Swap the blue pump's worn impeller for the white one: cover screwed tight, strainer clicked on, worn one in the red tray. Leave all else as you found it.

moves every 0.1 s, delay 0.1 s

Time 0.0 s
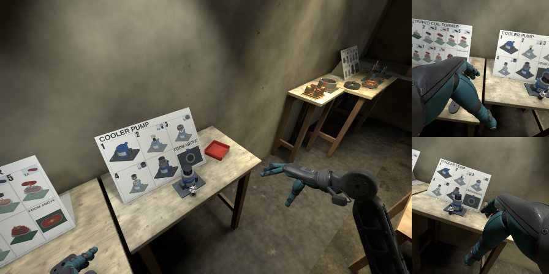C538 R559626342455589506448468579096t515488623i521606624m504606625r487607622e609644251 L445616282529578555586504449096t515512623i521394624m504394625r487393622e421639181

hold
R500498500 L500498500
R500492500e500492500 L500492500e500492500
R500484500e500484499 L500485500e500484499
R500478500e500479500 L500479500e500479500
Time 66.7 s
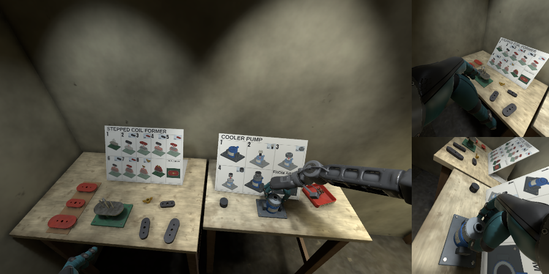C539 R577680365500600500405500532048t519513625i524578625m506575625r490543556e631577295 L447619282529578555586504449096t515512623i521394624m504394625r487393622e423641180

R500499499500498500500t498488500i500514500m500514500r500498504
R499499499500489500500t498491500i500510500m500512500r500499505
R499500500500478500500t498496500i499504500r500499505
R499500501500463500500r500499505
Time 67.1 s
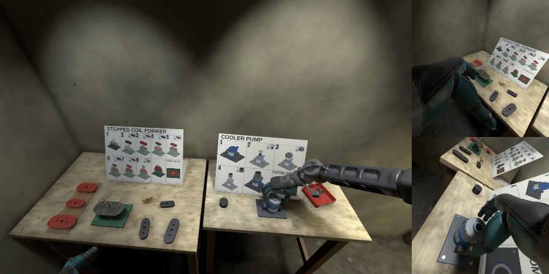C539 R577680365500600500402500521071t517503625i524590626m506588625r490542560e631578296 L447619282529578555586504449096t515512623i521394624m504394625r487393622e423641180

R499500500500451499500t499501500r500499504
R499501500499446499500t499501500r500499503e469533523
R499501500499446499500r500499502
R498500500500445499500
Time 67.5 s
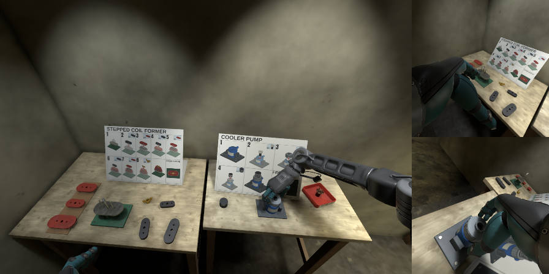C539 R577680365500600501413500451069t516504625i523589626m506589625r490540565e622590303 L447619282529578555586504449096t515512623i521394624m504394625r487393622e423641180

R499501499500445499500
R499501499499445498500
R499500499500445498500
R499500499500445499500
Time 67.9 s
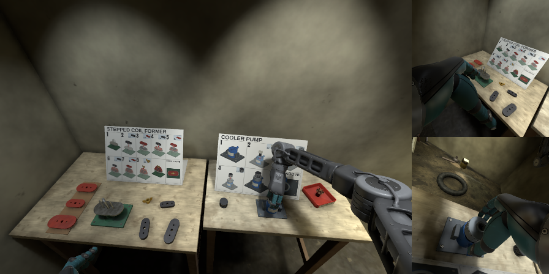C539 R577680365499600500478500403069t515505625i523589626m506589625r490540566e606598312 L447619282529578555586504449096t515512623i521394624m504394625r487393622e423641180

R500501499500445498500
R499501499500445498500
R499500499500445499500
R500500499500445499500
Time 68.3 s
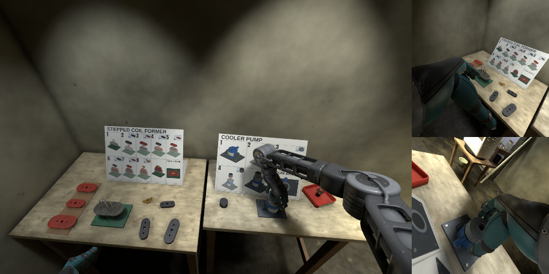C539 R576680364500600500557500418069t515505625i523589626m506589625r490540566e602598314 L447619282529578555586504449096t515512623i521394624m504394625r487393622e423641180

R501501499500446499500
R501501499500446499500
R501500499500446500500
R501500499500446500500
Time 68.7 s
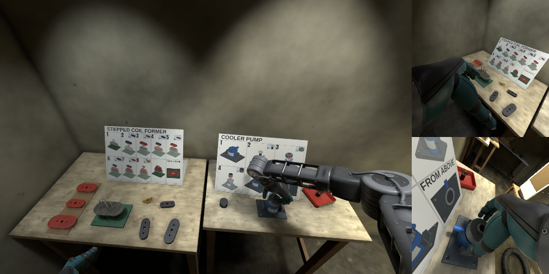C539 R577680364500600500599500487069t515505625i523589626m506589625r490540566e609594311 L447619282529578555586504449096t515512623i521394624m504394625r487393622e423641180

R501500499500446500500
R501500499500446500500
R501500500500446500500
R502500501500446500500
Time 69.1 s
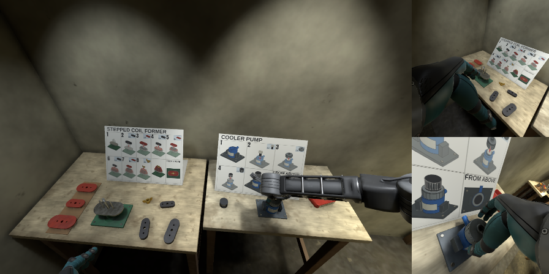C539 R577680364500600500577500564069t515505625i523589626m506589625r490540566e622587304 L447619282529578555586504449096t515512623i521394624m504394625r487393622e423641180

R501500501500447500500
R501500500500457500500
R501499501500470501500
R501499501500484501500
